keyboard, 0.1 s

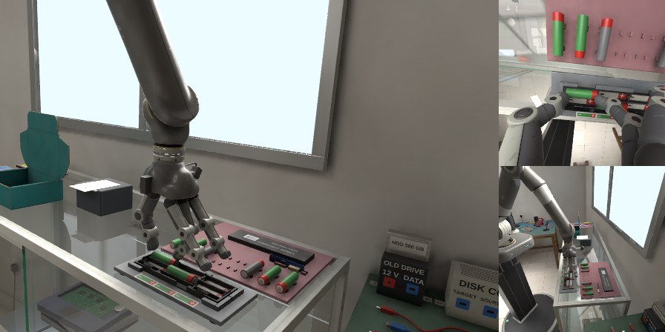R -145 303 658, 0 100 0, 86 0 -51, 45, tips 0 -35 176, 30 122 159, 0 33 178, -30 122 159. Base. Camera 352, 2 19 98, 100 -8 0

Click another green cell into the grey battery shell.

> d1 r8 w7 q6 z61 thumb 0 6 0 middle 0 2 -1
